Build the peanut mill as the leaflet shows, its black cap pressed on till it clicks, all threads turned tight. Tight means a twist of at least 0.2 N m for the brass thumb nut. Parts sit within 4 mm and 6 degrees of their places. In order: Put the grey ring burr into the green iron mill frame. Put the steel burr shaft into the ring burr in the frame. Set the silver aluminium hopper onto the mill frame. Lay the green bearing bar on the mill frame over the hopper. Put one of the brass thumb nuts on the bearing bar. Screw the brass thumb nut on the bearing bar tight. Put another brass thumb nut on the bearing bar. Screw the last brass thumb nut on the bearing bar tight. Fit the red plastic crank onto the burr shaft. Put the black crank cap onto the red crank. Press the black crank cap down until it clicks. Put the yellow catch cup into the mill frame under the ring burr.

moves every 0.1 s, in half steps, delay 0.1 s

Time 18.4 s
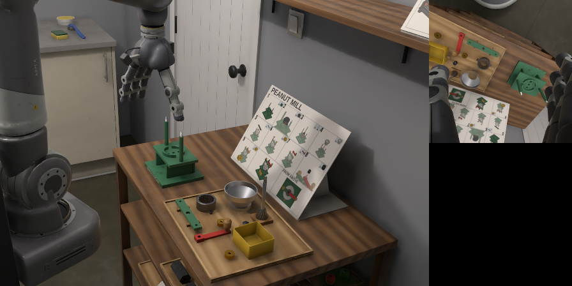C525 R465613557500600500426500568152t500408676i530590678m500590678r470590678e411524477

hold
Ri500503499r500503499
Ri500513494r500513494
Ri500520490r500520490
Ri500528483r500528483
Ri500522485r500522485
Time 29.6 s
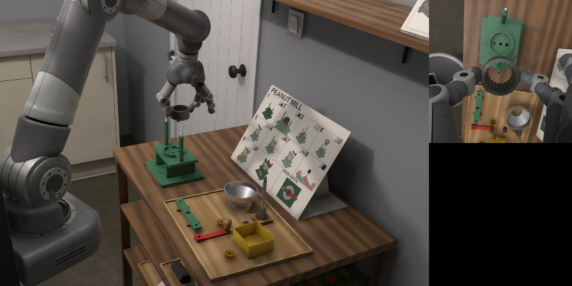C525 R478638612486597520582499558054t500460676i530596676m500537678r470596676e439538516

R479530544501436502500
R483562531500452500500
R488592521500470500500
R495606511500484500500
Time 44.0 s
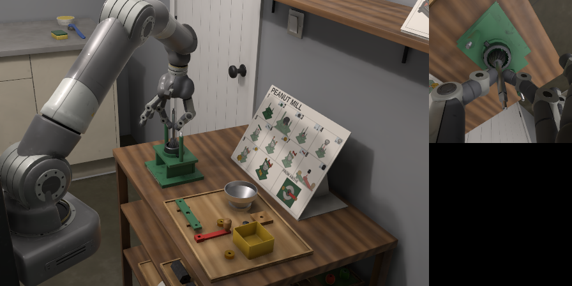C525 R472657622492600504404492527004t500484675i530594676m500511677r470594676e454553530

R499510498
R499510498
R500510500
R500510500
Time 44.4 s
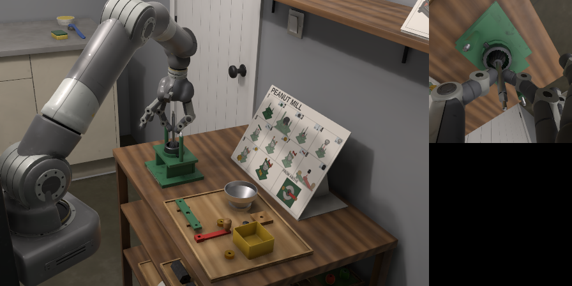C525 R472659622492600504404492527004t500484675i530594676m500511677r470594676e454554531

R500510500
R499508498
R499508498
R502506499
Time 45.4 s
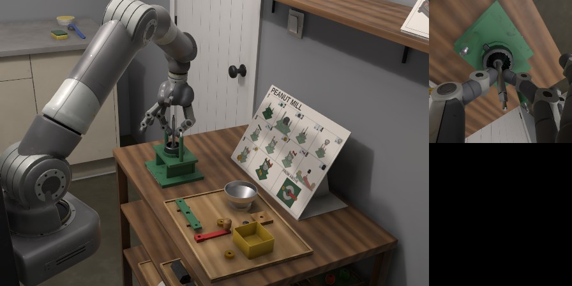C525 R472663622492600504404492527004t500484675i530594676m500511677r470594676e455555531

Rt500498500m500501500
Rt500497500m500502500
Rt500497499m500503499
Rt500492500i500510495m500509500r500510495
Ri500516491m500509500r500516491
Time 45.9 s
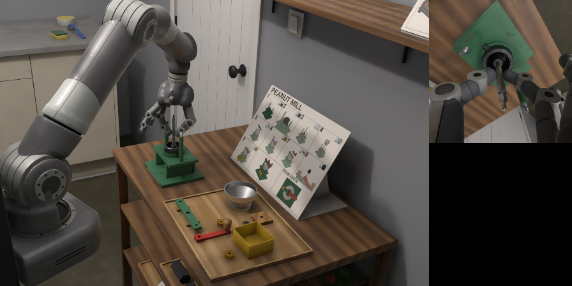C525 R472663622492600504404492527010t500481675i530594676m500514678r470594676e455555531

Rt500496501i500521488r500521488
Ri500516490r500516490
Ri500511493r500511493
Ri500509493r500509493
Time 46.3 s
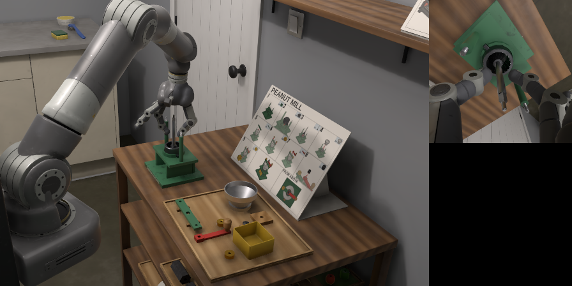C525 R472663622492600504404492527025t500475675i530614665m500523678r470614665e455555531

Rt500499500i500507494r500507494
hold
hold
R500484500
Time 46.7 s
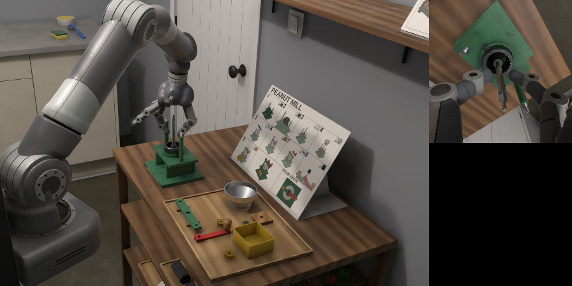C525 R472663622492600504404492527025t500474676i530623658m500523678r470623658e455555531

R500464500
R499438498
R500422497
R507412495
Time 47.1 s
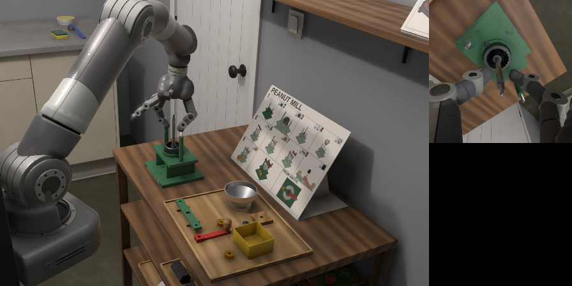C525 R472655622493600504404492527026t500474676i530624657m500523678r470624657e453552529

R515416487498500501500t500496500m500505500
R534442469t500487500m500513500
R553476453499498498500t500479500m500521500
R570506436498498497500t500474500m500526500
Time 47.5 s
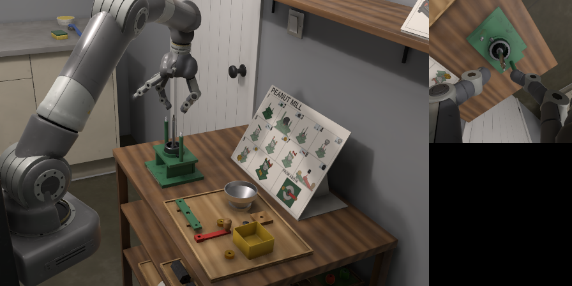C525 R474639620492600504404492527030t500472676i530624657m500526678r470624657e451547524

R582524425498498497500t500472500m500527500
R587532419498498497500t500474500m500525500
R589534418498496497500m500516500
R589532418498496497500
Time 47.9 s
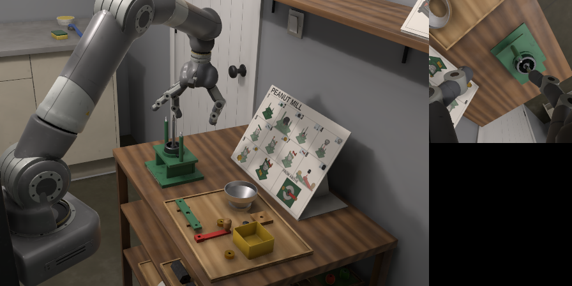C525 R493642603495600503403494525095t500441676i530624657m500559678r470624657e455545516

R587534419498498497500
R588540421498498497500
R584548424498498497500
R572568435498498497500
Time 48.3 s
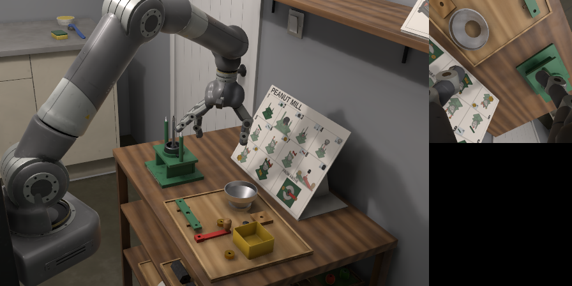C525 R513650585497600501403497523112t500432676i530624657m500567678r470624657e462545509

R556586448
R537592466
R517586483500500497500
R505564494
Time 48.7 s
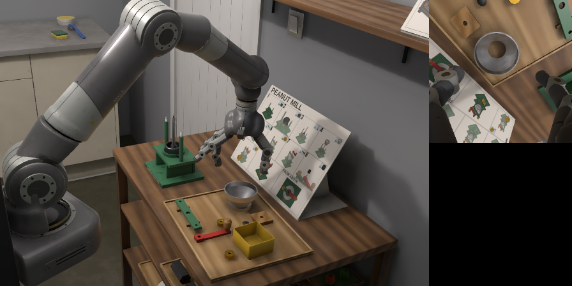C525 R525665574498600500402498522112t500431676i530624657m500567678r470624657e471551507

R499542498
R500520500
hold
hold
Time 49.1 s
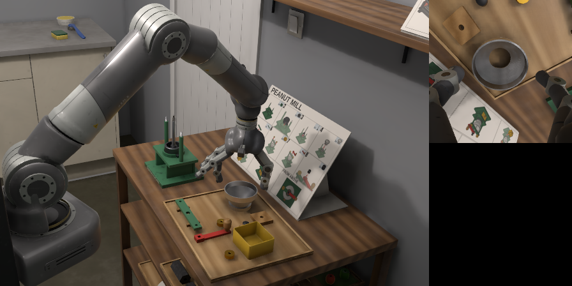C525 R527678572499600500402499522112t500431676i530624657m500567678r470624657e474555509

hold
R499510498
R499520498
R499526498
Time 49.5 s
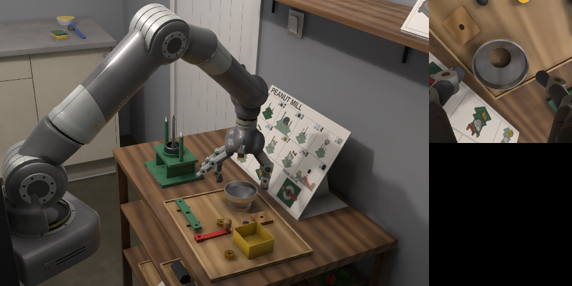C525 R527679572499600501402499522112t500431676i530624657m500567678r470624657e474555509

R500526500
R500522500
R500516500
hold
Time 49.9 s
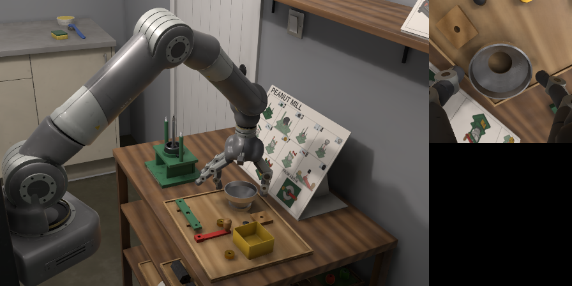C525 R527684572499600500402499522112t500431676i530624657m500567678r470624657e476557510

hold
Rt500507500m500497500
Rm500489500
Rt500509500
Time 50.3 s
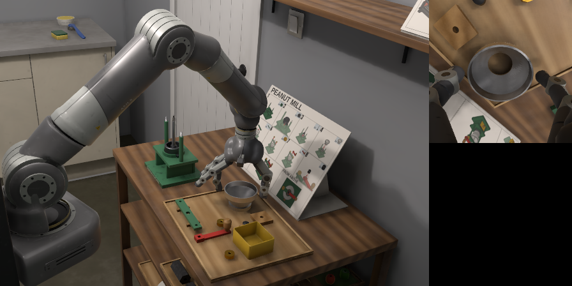C525 R527685572499600500402499522111t500432676i530624657m500566678r470624657e476558510

Rt500501500m500497500
Rt500510500i500497503m500486500r500497503
Rt500521499i500494505m500470497r500494505
Rt500528498i500492506m500460494r500492506
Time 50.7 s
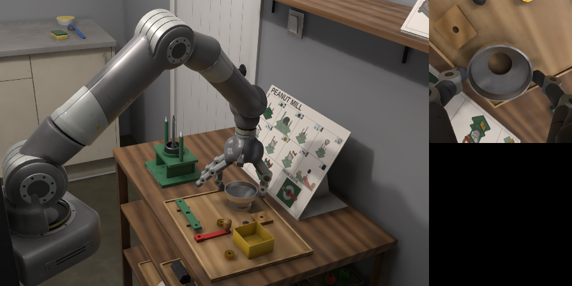C525 R527685572499600501402499522096t500438676i530623658m500558678r470623658e476558510

Ri500492506r500492506
Rt500530497i500492506m500457492r500492506
Rt500529497i500492505m500459493r500492505
Rt500528497i500492505m500461493r500492505
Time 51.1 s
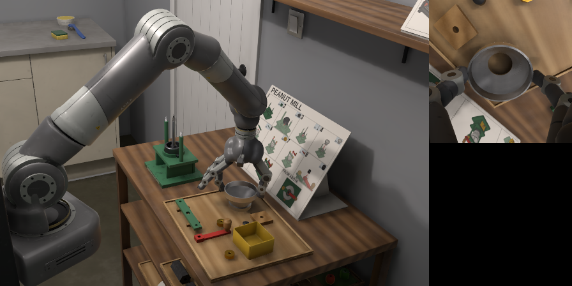C525 R526685572499600501402499522094t500440676i530613666m500557678r470613666e476558510

Rt500526497i500492505m500463494r500492505
Rt500524498i500493504m500465495r500493504
R500492500t500522499i500493504m500467496r500493504
R500478500t500521499i500493504m500468496r500493504
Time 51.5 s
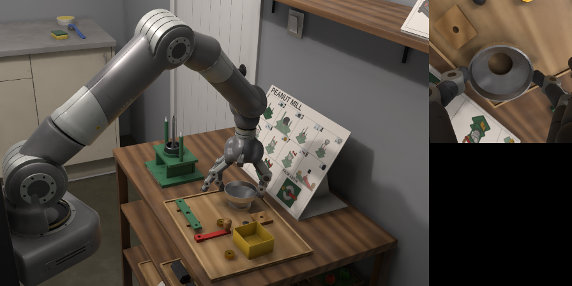C525 R526685572499600500402499522094t500440676i530604671m500558678r470604671e476558510

R498456501i500494503m500469496r500494503
R498432501i500494503r500494503
R493410505499498498500
R486396512497496500500i500497502r500497502
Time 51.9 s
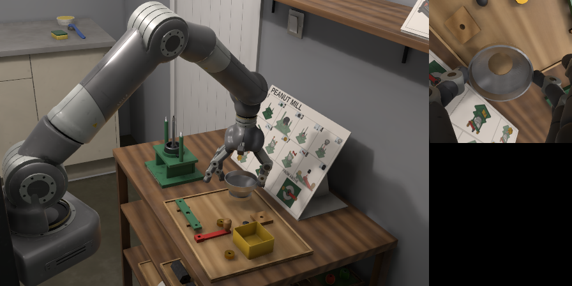C525 R526673572499600501402499522094t500440676i530597675m500558678r470597675e473554508

R472392527498494501500m500468496
R457400543500490500500t500527497m500459493
R440414557500486500500t500529497m500457492
R427432566498484501500
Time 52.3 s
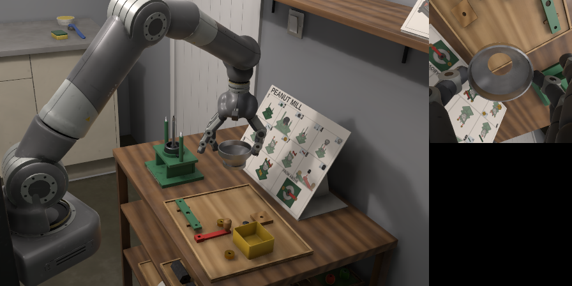C525 R519651579500600501401500515094t500440676i530595676m500558678r470595676e464545506

R421444572498482501500m500456492
R421452575500482500500
R418452578501482502500
R416454576501482502500
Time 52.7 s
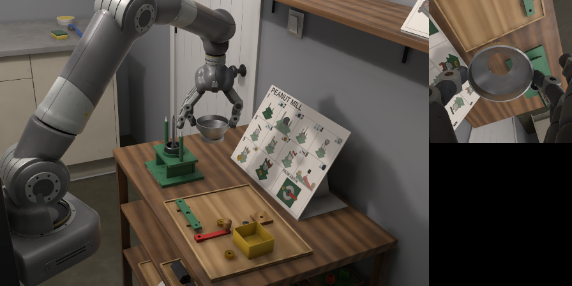C525 R501638595500600500400500502094t500440676i530595676m500557678r470595676e457543511

R418454575500482500500
R418454575500480500500
R423462571500482500500
R433476562500486500500
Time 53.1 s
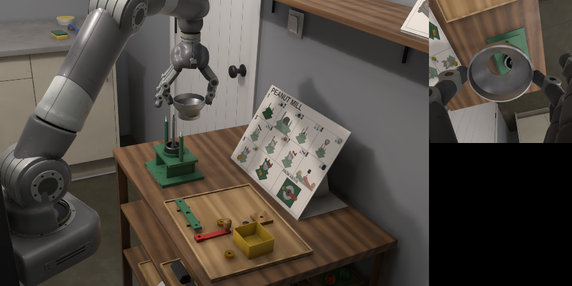C525 R483628612500600500401500487094t500440676i530595676m500557678r470595676e451544519

R448502548501488502500
R464534533501492502500
R479566519500494500500
R491594509
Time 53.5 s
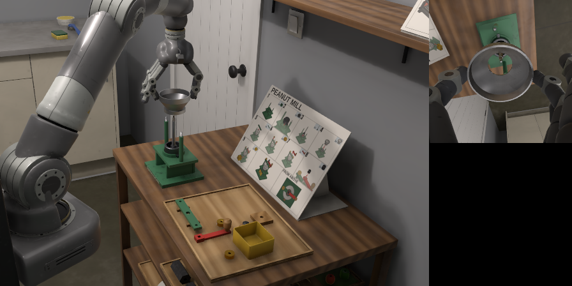C525 R473630621499600500402499480094t500440676i530595676m500557678r470595676e449548526

R498602501
R500594497
R500572497
R500550497
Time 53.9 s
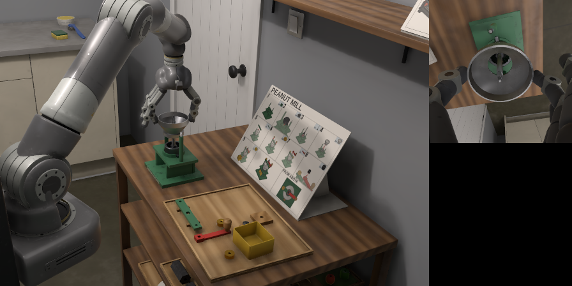C525 R472653622499600499402499479094t500440676i530595676m500557678r470595676e453552530

R500528500
hold
R500500500
hold
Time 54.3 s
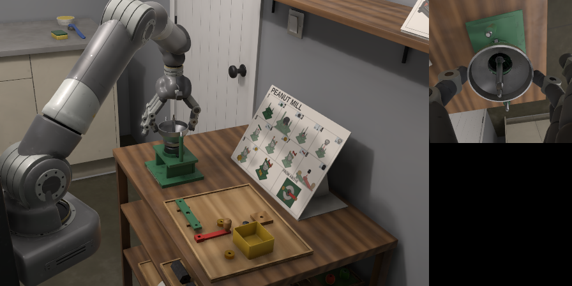C525 R472658622499600500402499479094t500440676i530595676m500557678r470595676e454554532

hold
R502500499501500502500
R502504499
R502508499501502502500
R502510499
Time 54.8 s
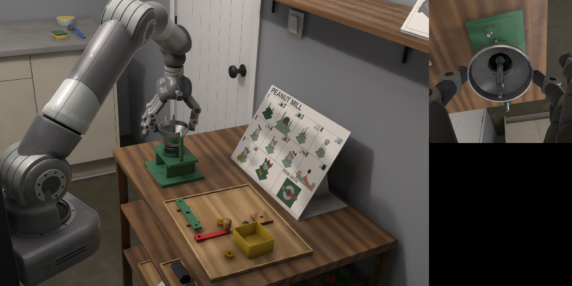C525 R472658622499600500402499479094t500440676i530595676m500557678r470595676e455554531

R502510499
R500510500
R500510500
R500510500
